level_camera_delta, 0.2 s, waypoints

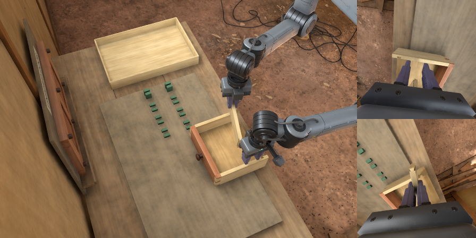R 184 1028 739, -1 100 0, 100 1 9, 11. L 230 1044 532, -2 100 4, -92 -1 -39, 32. Base. Camera 1180, -1 84 55, 100 1 0

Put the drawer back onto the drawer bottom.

R528501468500473500489 L545497495502500500500 B500500500
